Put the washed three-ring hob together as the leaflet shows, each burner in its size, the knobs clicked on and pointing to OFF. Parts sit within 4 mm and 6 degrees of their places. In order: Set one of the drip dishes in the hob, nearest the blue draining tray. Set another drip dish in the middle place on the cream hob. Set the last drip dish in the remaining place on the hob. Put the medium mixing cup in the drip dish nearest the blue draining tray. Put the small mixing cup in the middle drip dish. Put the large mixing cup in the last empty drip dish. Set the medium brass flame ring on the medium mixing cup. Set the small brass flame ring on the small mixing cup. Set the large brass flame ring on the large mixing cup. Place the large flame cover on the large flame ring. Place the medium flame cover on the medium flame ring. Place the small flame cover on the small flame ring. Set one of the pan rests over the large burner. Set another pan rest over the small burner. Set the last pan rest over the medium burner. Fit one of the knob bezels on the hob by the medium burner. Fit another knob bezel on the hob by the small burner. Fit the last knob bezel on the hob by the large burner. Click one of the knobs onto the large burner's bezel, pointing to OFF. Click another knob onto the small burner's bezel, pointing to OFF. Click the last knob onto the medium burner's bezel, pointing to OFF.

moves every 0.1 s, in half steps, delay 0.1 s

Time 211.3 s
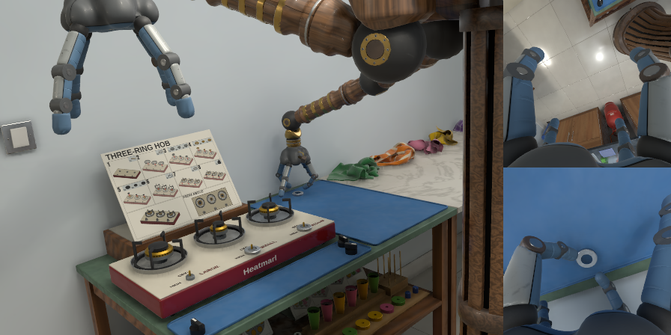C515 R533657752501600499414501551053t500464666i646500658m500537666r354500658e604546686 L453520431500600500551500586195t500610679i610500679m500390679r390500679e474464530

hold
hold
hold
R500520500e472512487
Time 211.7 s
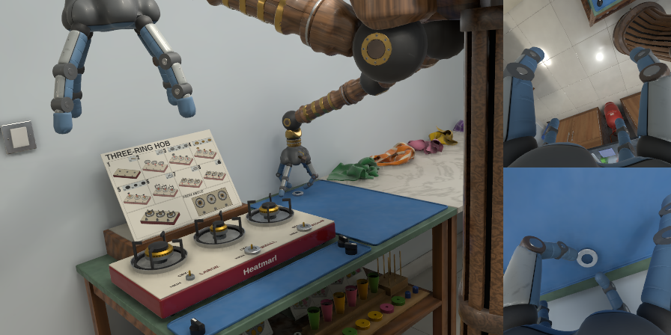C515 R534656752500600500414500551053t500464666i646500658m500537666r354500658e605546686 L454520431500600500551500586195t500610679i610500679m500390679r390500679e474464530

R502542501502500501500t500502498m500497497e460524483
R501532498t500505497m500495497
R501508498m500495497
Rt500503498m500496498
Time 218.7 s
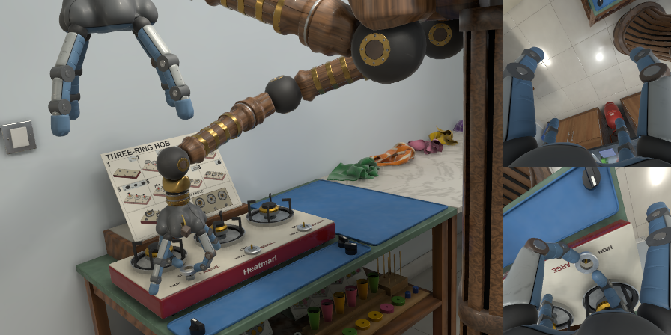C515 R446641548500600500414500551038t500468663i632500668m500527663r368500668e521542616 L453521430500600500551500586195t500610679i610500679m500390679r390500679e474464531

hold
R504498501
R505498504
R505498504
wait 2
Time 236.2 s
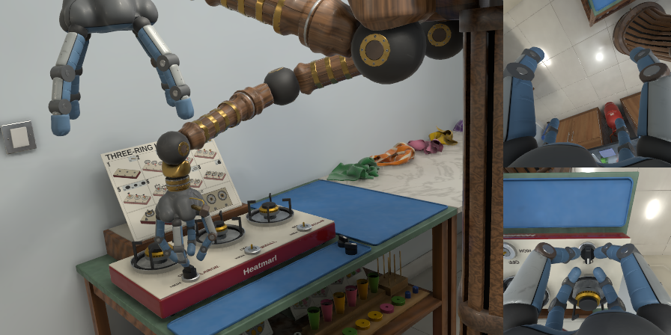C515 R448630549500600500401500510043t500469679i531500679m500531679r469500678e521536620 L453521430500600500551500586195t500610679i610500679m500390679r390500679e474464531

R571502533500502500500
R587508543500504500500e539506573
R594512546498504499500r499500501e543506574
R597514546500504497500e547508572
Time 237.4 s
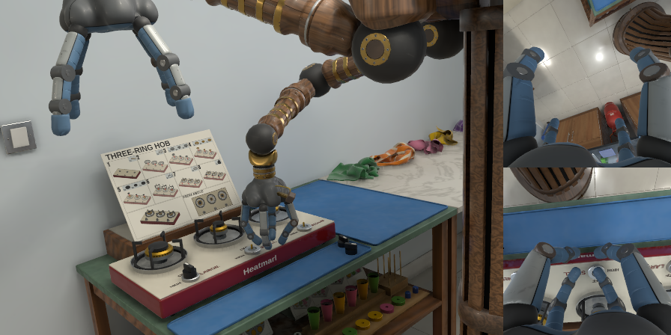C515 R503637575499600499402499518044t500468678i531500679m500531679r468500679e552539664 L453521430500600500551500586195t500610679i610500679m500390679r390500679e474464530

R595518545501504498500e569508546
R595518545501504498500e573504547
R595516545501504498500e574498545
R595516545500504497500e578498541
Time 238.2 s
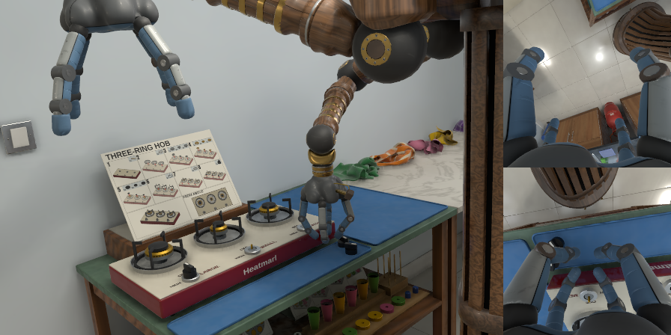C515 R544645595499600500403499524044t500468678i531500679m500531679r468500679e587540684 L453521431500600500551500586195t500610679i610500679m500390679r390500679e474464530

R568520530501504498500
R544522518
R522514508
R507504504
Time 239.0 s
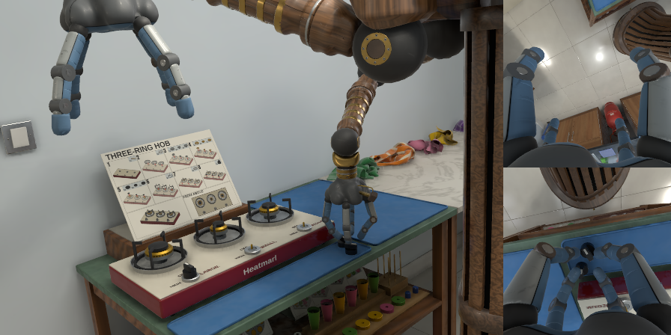C515 R560650602499600500404499527044t500468678i531500679m500531679r468500679e603539688 L453521431500600500551500586195t500610679i610500679m500390679r390500679e474464530

hold
R500500497
hold
hold
R501500498
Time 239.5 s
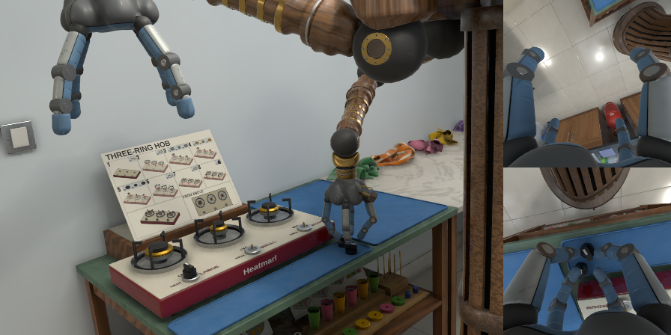C515 R560650602500600500404500527044t500468678i531500679m500531679r468500679e603539688 L453521431500600500551500586195t500610679i610500679m500390679r390500679e474464530

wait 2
R503518497
R504538495
R505542497
R504534498501500498500t500502500i498500500m500497500r503500500
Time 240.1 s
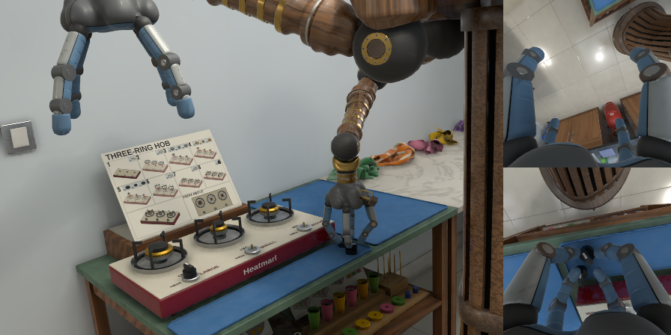C515 R560654602500600500404500527044t500468678i531500679m500531679r468500679e603543687 L453521431500600500551500586195t500610679i610500679m500390679r390500679e474464530

R501520498t500508500i492500500m500492500r509500500e491508498
R501508498t500511500i488500500m500488500r513500500e493500499
Rt500511501i488500500m500488500r512500500e497498500
Rt500503497i494500496m500493495r506500496
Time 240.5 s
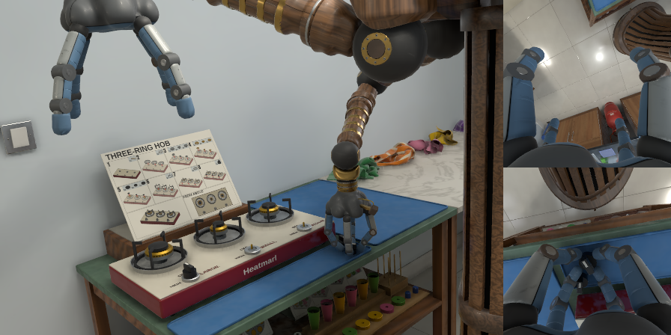C515 R560659602500600500404500527034t500473679i527500680m500527680r475500680e602546686 L453521431500600500551500586195t500610679i610500679m500390679r390500679e474464530

Rt500512491i481500487m500479486r518500487
Rt500520485i469500478m501467476r530500478
Rt500517490i475500485m501475485r523501486
Rt500515491i477500487m501478487r520501488
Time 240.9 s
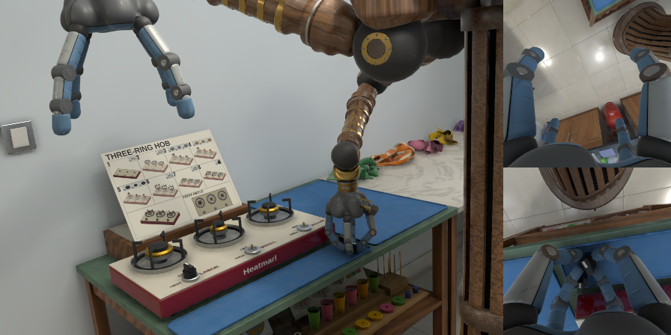C515 R560660602500600500404500527030t500474678i525500678m500524678r477499677e602546686 L453521431500600500551500586195t500610679i610500679m500390679r390500679e474464530

Rt500515492
hold
R501496498
R495476496500494500500
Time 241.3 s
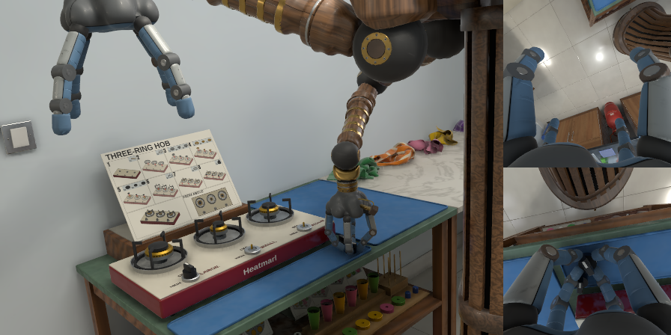C515 R560659602500600500404500527030t500474678i525500678m500524678r477499677e602546686 L453521431500600500551500586195t500610679i610500679m500390679r390500679e474464530

R484456495500482500500
R465448489500460500500e431436503
R447452485500440500500t500517491i475500485m502476486r522501488e401422491
R440462482498432499500t500519489i472500483m502473484r525501486e393420479
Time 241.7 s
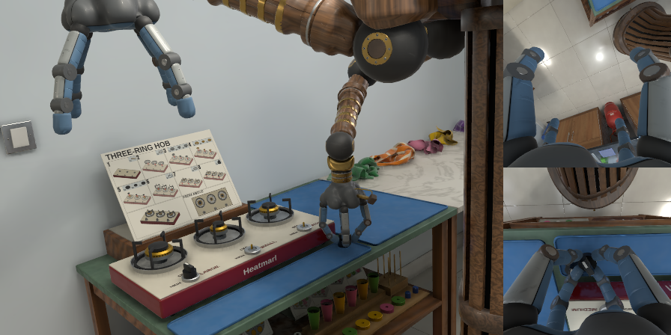C515 R555650600500600500400500505030t500474678i525500678m500524678r477499677e594538686 L453520431500600500551500586195t500610679i610500679m500390679r390500679e474464531

R438472481498430499500t500521487i469500480m502470481r528501483e401428473
R437476482500430500500t500522487i467500479m501468480r529500482e407432468
R439478483500430500500e415434464
R437478482499430502500e422434459
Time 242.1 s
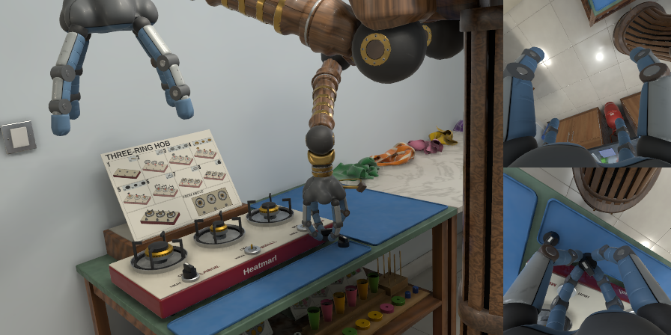C515 R540644596501600501412501453029t500475677i525500678m500524678r477499677e572522681 L453521431500600500551500586195t500610679i610500679m500390679r390500679e474465531

R440478482499430502500e427436456
R440480482500430500500e434440454 Le500504503
R439480483498430499500e443444456
R439480483498430499500e450452457
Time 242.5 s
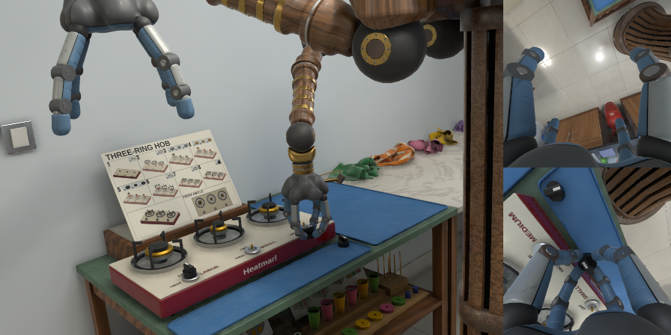C515 R527640592500600500449500414029t500475677i525500678m500524678r477499677e556508671 L453521430500600500551500586195t500610679i610500679m500390679r390500679e474464531

R439482483499430502500e453458454
R439484483499432502500e460470460
R439482483500430500500e478502479
R441482483500430500500m503468480
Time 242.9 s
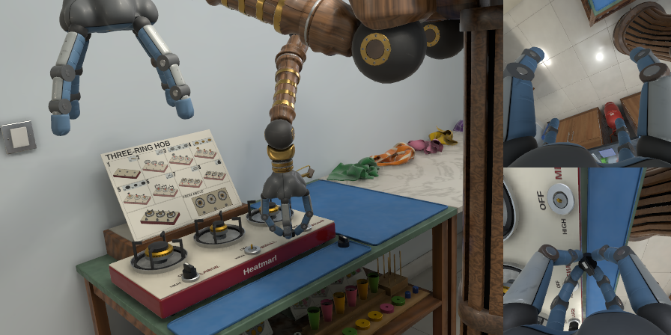C515 R512636589501600500499500400029t500475677i525500678m500524678r477499677e545498661 L453521430500600500551500586195t500610679i610500679m500390679r390500679e474464530

R443486484499430502500
R439486483499430502500
R439486483500430503500e471494466
R441488483500430503500e473496467
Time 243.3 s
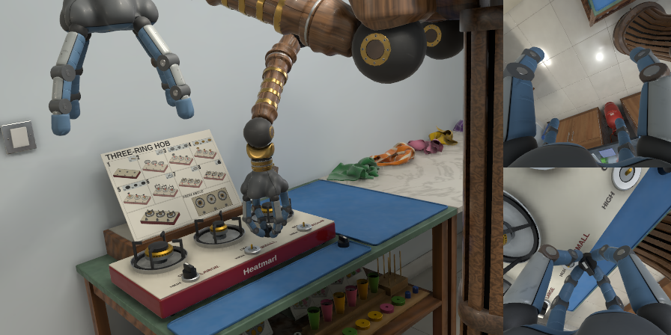C515 R498633585501600500551499414029t500475677i525500678m500524678r477500677e540498656 L453521430500600500551500586195t500610679i610500679m500390679r390500679e474464530

R445492486499434502500m502468479r528500483e474508468
R459508490500452500500
R478522495500472503500
R494520498500488503500
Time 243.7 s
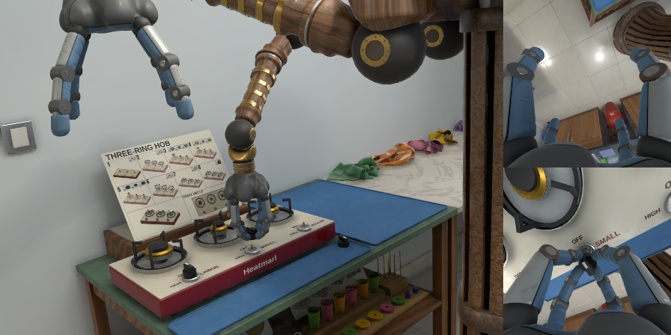C515 R487634582501600500582499442029t500475677i525500678m500524678r477500677e535499650 L453521430500600500551500586195t500610679i610500679m500390679r390500679e474464530

hold
Rt500520488i470500481m502471482r525500486
Rt500515492i476500486m503478487r518500491
hold
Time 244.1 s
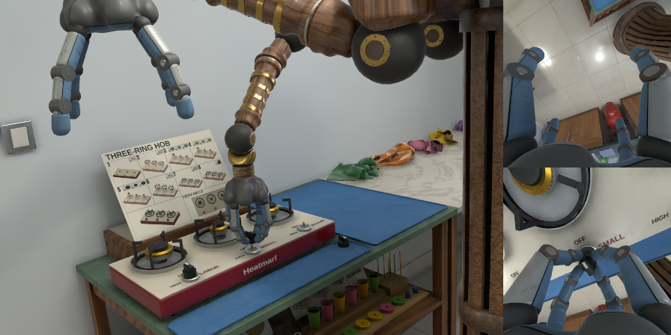C515 R487636581500600500583500445029t500475677i525500678m500524678r477500677e534501649 L453521430500600500551500586195t500610679i610500679m500390679r390500679e474464530

hold
Rr518499491
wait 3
R503498503
hold
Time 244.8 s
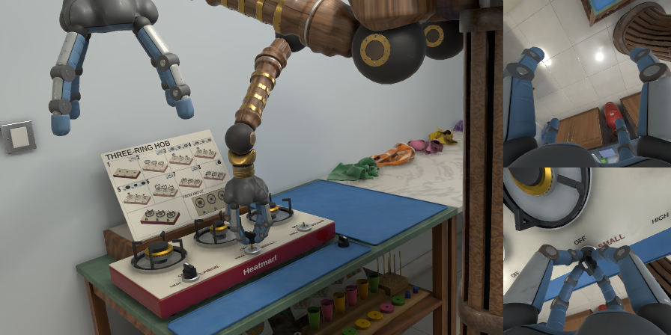C515 R487636581500600500583500445030t500475677i525499678m500524678r477499677e534501649 L453521430500600500551500586195t500610679i610500679m500390679r390500679e474464530

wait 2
R504500498
R504504498
R504510498
R504512501
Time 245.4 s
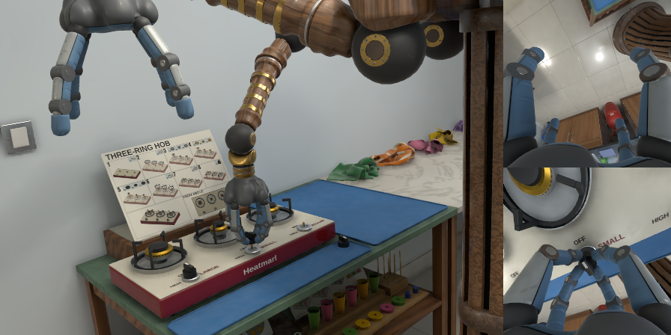C515 R487636581500600500583500445030t500475678i525499678m500524678r477499677e534501649 L453521430500600500551500586195t500610679i610500679m500390679r390500679e474464530

R504512501
R502508501
R502504501
hold
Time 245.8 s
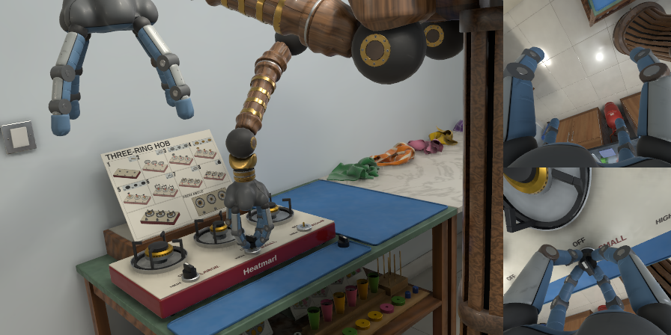C515 R487639581500600500583500445030t500475678i525499678m500524678r477499677e534504649 L453521430500600500551500586195t500610679i610500679m500390679r390500679e474464530

hold
hold
Rt500516491r517498492
hold
hold
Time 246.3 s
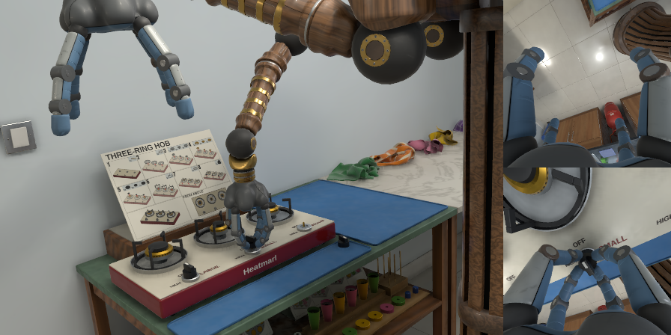C515 R487639581500600500583500445030t500475677i525499678m500524678r477499678e534504649 L453521430500600500551500586195t500610679i610500679m500390679r390500679e474464530

R503504500500502500500
R503512500
R503518500500502500500
R503518500
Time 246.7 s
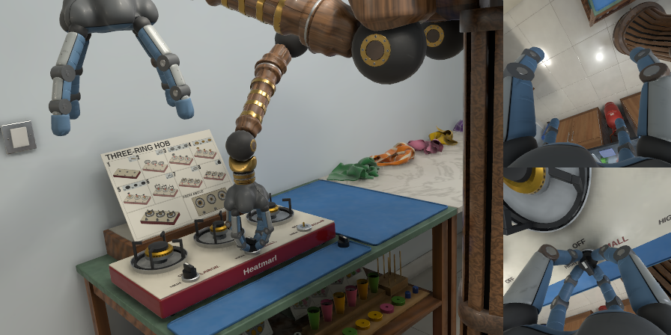C515 R487641581500600500583500444030t500475677i525499678m500524678r477499678e533505648 L453521430500600500551500586195t500610679i610500679m500390679r390500679e474464530

R504520501t501517490i474500485m503476486r519499490
R504526501t500518490i472501484m499473483r527501483e500534503
Rt500520489i469501482m499470481r529501481
R504522501t500521488i468501480m499469480r530501480
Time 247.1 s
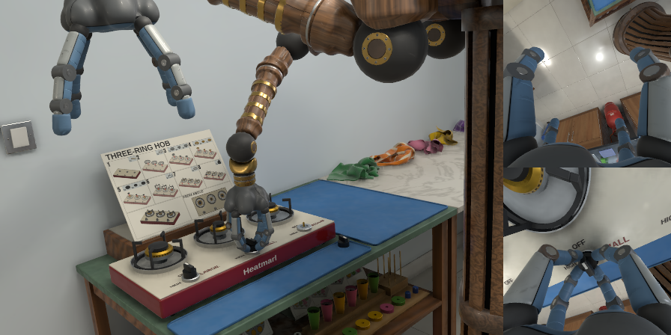C515 R487642581500600500583500444028t500475677i525499677m500523677r478499677e534507649 L453521430500600500551500586195t500610679i610500679m500390679r390500679e474464531

R504510501i468501481e505524507
R504498501e510520513
R503492500
R503490500
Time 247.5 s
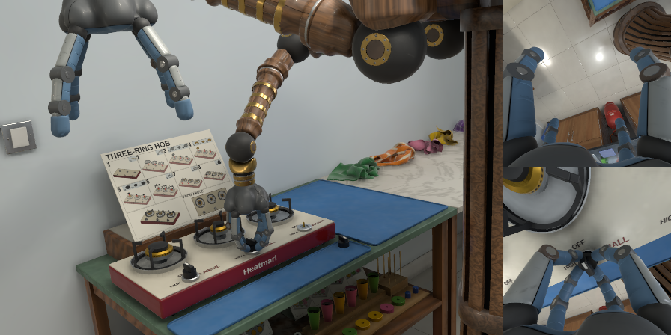C515 R487642581500600500583500444028t500475677i525499677m500524677r478499676e535509650 L453521430500600500551500586195t500610679i610500679m500390679r390500679e474464531

R504488498
hold
hold
hold
hold
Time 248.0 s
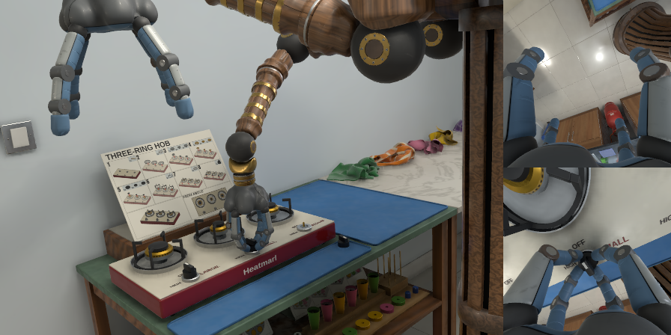C515 R487642581500600500583500444029t500475677i525499677m500524677r478499677e535509651 L453521430500600500551500586195t500610679i610500679m500390679r390500679e474464530

R503494500t500511494i483500491m500483491r516500491
R503496500t500501500i499500500m500499500r501500500
R504498501t500499500i501500500m500501500r499500500
Rt500499500i501500500m500501500r499500500
Rt500498499i501500499m500501499r499500499
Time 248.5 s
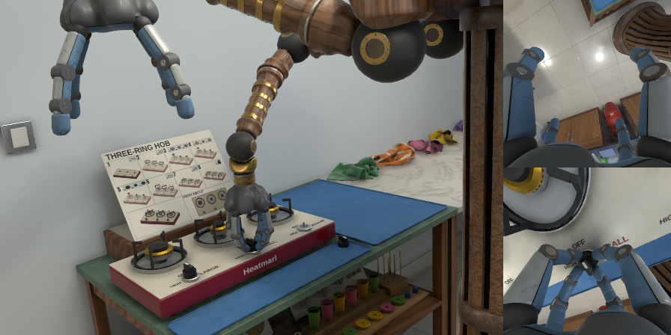C515 R487641581500600500583500444033t500473678i527499678m500526678r475499677e535509651 L453521430500600500551500586195t500610679i610500679m500390679r390500679e474464530

Ri501500499m500501499r499500499
Rm500501499
R503498500i501500500
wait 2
R504474501t500497500i503500500m500504500r496500500
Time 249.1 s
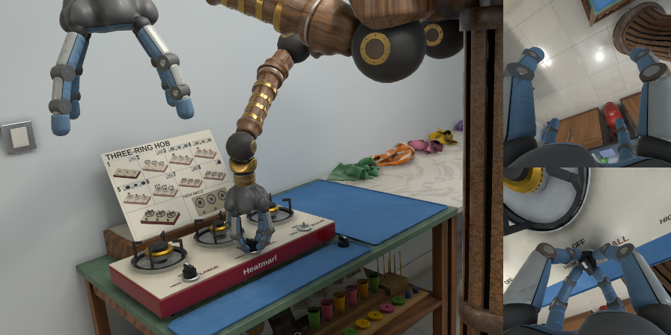C515 R487641581500600500583500444036t500471677i529499677m500527677r474499676e535510651 L453521430500600500551500586195t500610679i610500679m500390679r390500679e474464530

R507450504500502500500t500494501i506501501m500508501r492501501e510470510
R521438509500506500500t500493501i506501502r491501502e516454515
R539442516498512499500t500495501i505501502m500506502r493501502e527452527
R558462527500520500500
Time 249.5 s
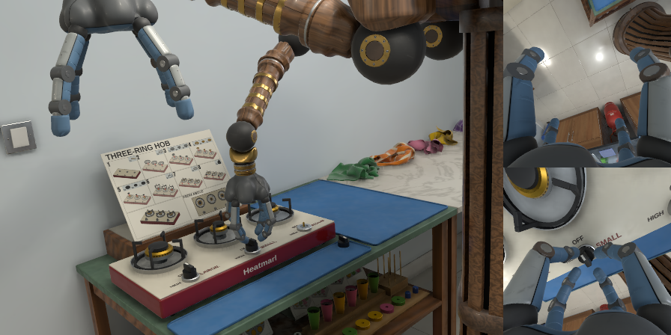C515 R489633582500600500581500442047t500466678i533500678m500533678r468499677e537503653 L453521430500600500551500586195t500610679i610500679m500390679r390500679e474464530

R579490536500526500500m500502501r498500501
R592508542500530497500i501500500
R595514545500532497500i501500500r499500500e550502546
R597516543500534500500r499500500e553502546
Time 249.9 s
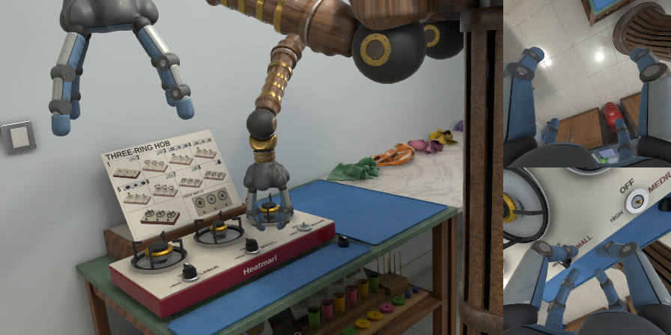C515 R504629589500600500569500428052t500463679i536500679m500536679r464500679e547498663 L453521430500600500551500586195t500610679i610500679m500390679r390500679e474464530

R598516541500534500500e559508548
R598518541500532497500
R598518541500532497500
R597518543500532500500
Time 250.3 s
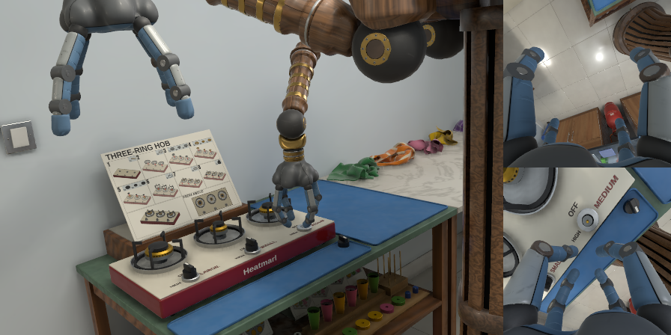C515 R525633599500600500548500412053t500463679i536500679m500536679r464500679e560499674 L453521430500600500551500586195t500610679i610500679m500390679r390500679e474464530

R598518544500532500500
R597518543501532498500e585522541
R592522539501532498500e585524536
R576528531501526498500
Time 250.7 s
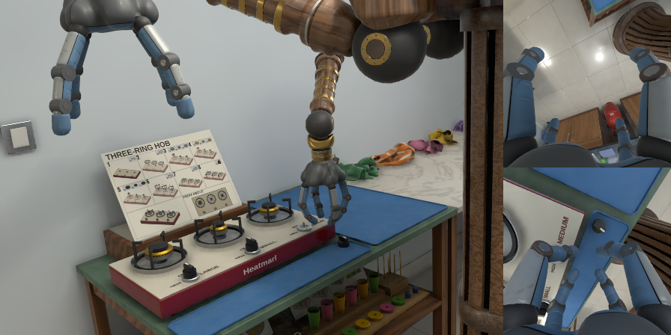C515 R546637608500600500525500403053t500463679i536500679m500536679r464500679e580504685 L453521431500600500551500586195t500610679i610500679m500390679r390500679e474464530

R556534523501518498500e572548523 Le499504504
R531540513500510500500e564568516
R513544506500504500500e535562505
R504528501
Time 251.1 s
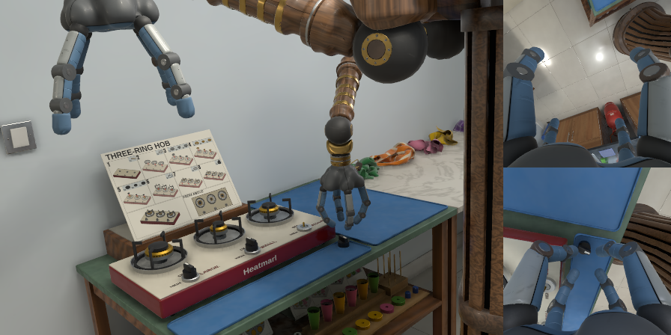C515 R559644614500600499510499401053t500463679i536500679m500536679r464500679e597515690 L453520431500600500551500586195t500610679i610500679m500390679r390500679e474464530

hold
R503498497
hold
hold
